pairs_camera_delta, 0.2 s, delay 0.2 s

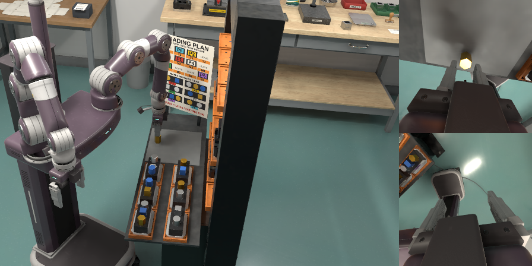R -424 196 1408, -7 79 61, -47 51 -72, 94. L -212 -10 2199, -7 80 60, -3 60 -80, 38. Base. Camera 1399, 7 -79 -60

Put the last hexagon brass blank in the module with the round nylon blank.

R: position x=-1 y=+0 z=+0 | L: position x=-1 y=+12 z=+8 rotation rx=+0.2 ry=+0.1 rz=-0.1 | base forward=+0 left=+0 turn_left=+0.0
